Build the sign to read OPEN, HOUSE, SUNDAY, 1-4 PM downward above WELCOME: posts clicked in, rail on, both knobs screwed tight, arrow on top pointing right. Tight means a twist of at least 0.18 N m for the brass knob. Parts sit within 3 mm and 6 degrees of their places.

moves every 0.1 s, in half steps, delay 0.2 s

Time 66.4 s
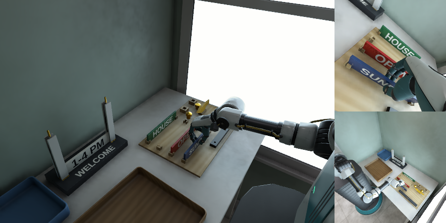C536 R540664427499600500418500558008t515535625i524559625m506557626r490540566l479539559e615599357

Rt502517493i498494497m499492495r500500498l500501498
Rt504527487i498489495m499487493r500500497l501500497
Rt504530485i498486494m499485492l501501497
Rt506538477i497481491m498479488r500500497l501501497
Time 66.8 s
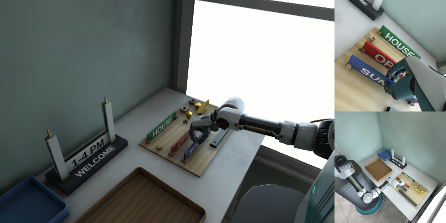C536 R540664427499600500418500558003t515539623i523557624m506557625r490540564l479539558e615599357

Rt506539476i496480490m497479487r500500497
Rt505538477i495481491l501499498
Rl501498499
hold
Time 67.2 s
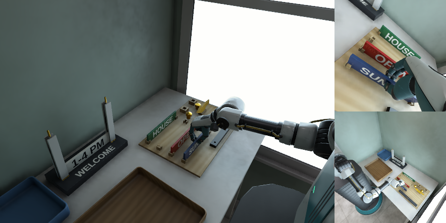C536 R540664428499600500418500558001t516540623i524556624m507556625r490540561l479540555e615599357

hold
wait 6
R499482498
R497466499
R488446498
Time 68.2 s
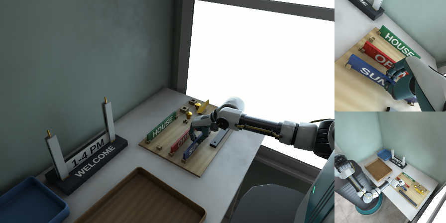C536 R540663428499600500418500558001t516540623i525556624m507556625r491540561l480538554e615599357

R476432499500502500500
R450426499
R426428500500504500500
R411430500500504500500
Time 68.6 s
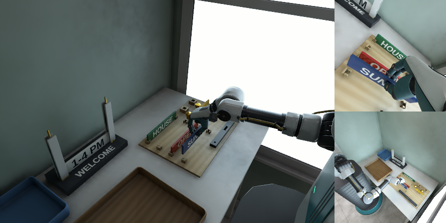C536 R535650428499600500419499558001t516540623i525556624m507556625r491540561l480538554e615595361

R409432500500504500500
R409432500500504500500
R409434500500504500500
R410436502500504500500
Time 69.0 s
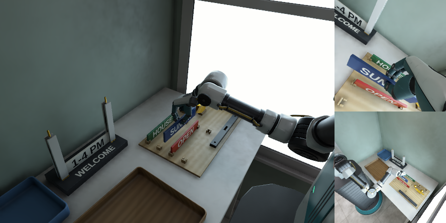C536 R519638428499600500421499561001t516540623i525556624m507556625r491540561l480538554e601602361

R409436500500506500500
R411440500
R409440500502504499500
R409440500502506499500
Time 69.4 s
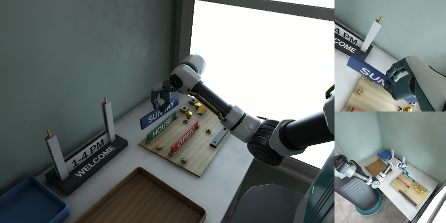C536 R497623429499600500423500564001t516540623i525556624m507556625r491540561l480538554e568604361

R409440499
R409442499500504500500
R409444499500506500500
R407446499501506502500
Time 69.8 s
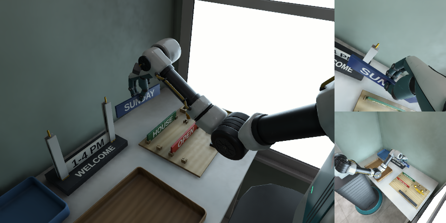C536 R477611430500600500425500566001t516540623i525556624m507556625r491540561l480538554e544595360

R409452499503504501500
R424470499503504501500
R445488497
R471498497
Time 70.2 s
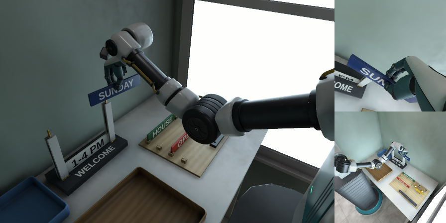C536 R458602430500600500428500569001t516540623i525556624m507556625r491540561l480538554e527581359

hold
hold
hold
hold
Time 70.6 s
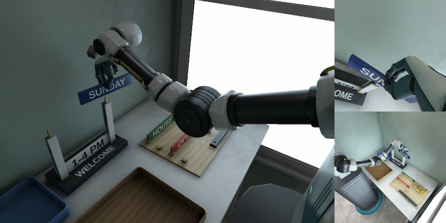C536 R454603430499600500428499569001t516540623i525556624m507556625r491540561l480538554e524578358

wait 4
B499500505
B495501519
B491501537
B489501548
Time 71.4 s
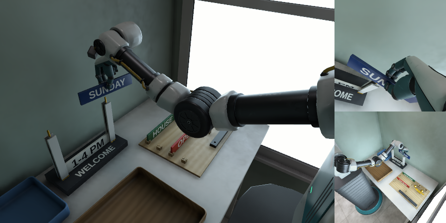C536 R453603430499600500428499569001t516540623i525556624m507556625r491540561l480538554e524578358

B489502549
R503496497 B491502539
B495501521
hold
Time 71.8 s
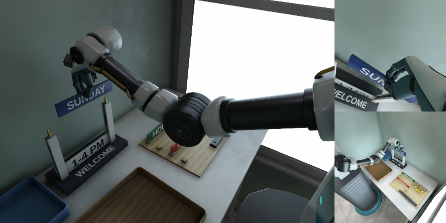C536 R436602410499600500418499558001t516540623i525556624m507556625r491540561l480538554e515579348

hold
hold
hold
R503492492500502500500
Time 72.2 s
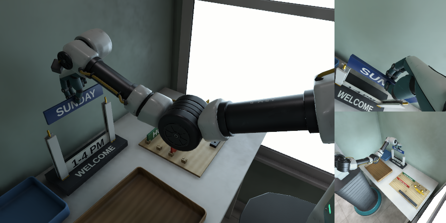C536 R434603407499600500417499556001t516540623i525556624m507556625r491540561l480538554e515578348

hold
R500496496500500500500
hold
hold
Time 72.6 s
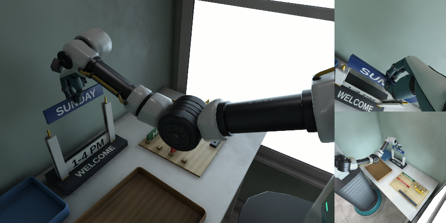C536 R434602407499600500418499557001t516540623i525556624m507556625r491540561l480538554e515578348

hold
hold
hold
hold
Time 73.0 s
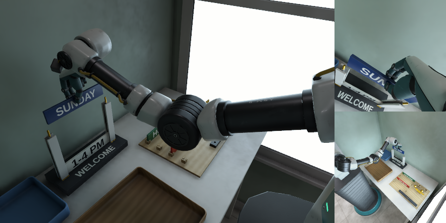C536 R434603407499600500418499557001t516540623i525556624m507556625r491540561l480538554e515578348

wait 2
R506502493510500513500
R510510492519502525500
R513522488520502527500
R511528491517500525500
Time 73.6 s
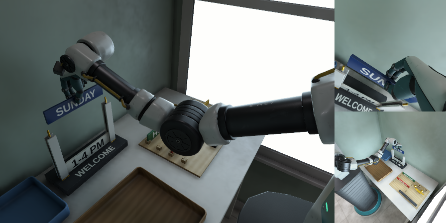C536 R434604407491599507418489557001t516540623i525556624m507556625r491540561l480538554e519586345

R510534492515500522500
R508532492511500517500
R506522493506500510500
R503510497
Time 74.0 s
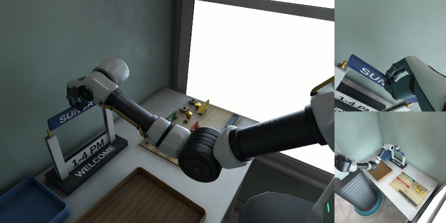C536 R435611406475595517422469555001t516540623i525556624m507556625r491540561l480538554e528598340

R501504497
R501502497
R503502497
R505500496
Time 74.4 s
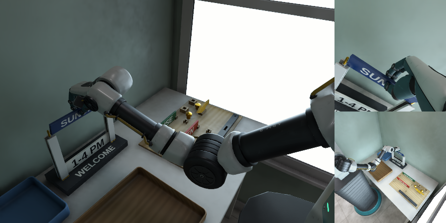C536 R435613406473595518423468554001t516540623i525556624m507556625r491540561l480538554e529599339

R507498495
R504496494499500498500
R497498499493500488500
R491498504485500478500
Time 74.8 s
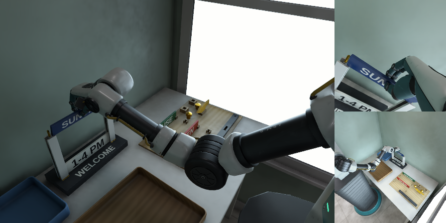C536 R436614405473595518422468554001t516540623i525556624m507556625r491540561l480538554e530600339

R490500506482500471500
R489500505482500473500
R492502501489500483500
R497504499
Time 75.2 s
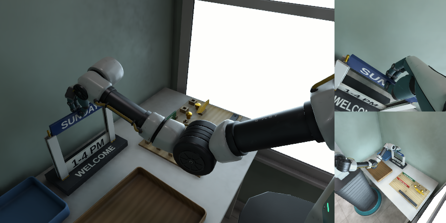C536 R435615406490599508419487557001t516540623i525556624m507556625r491540561l480538554e523592343

R503504497
R503498497
hold
hold
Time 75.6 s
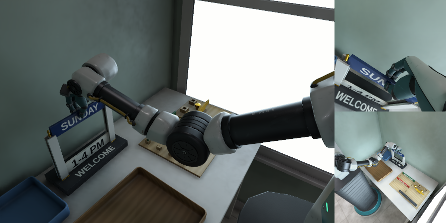C536 R434617407494600504418493557001t516540623i525556624m507556625r491540561l480538554e520587345

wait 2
R501506497498500501500
R501520497494498502500
R501542497
R501560497
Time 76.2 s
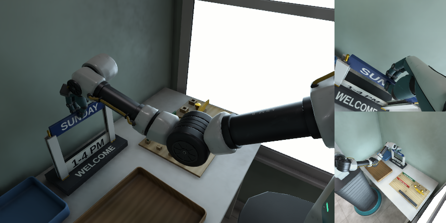C536 R434618407494600503418493557001t516540623i525556624m507556625r491540561l480538554e520587345

R500570496
R500570496
R500570496501500502500
R501566497
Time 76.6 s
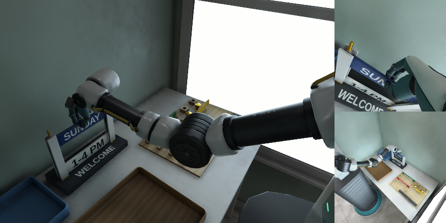C536 R434632407494600501418494557001t516540623i525556624m507556625r491540561l480538554e521589345

R503554497
R501536497
R501520497
R501508497
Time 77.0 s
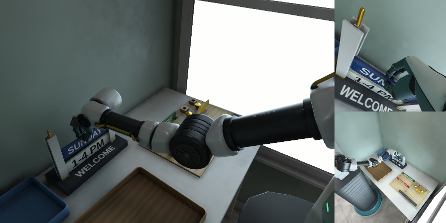C536 R434644407493600501418493557001t516540623i525556624m507556625r491540561l480538554e521589344

R501500497
hold
R503498497
hold
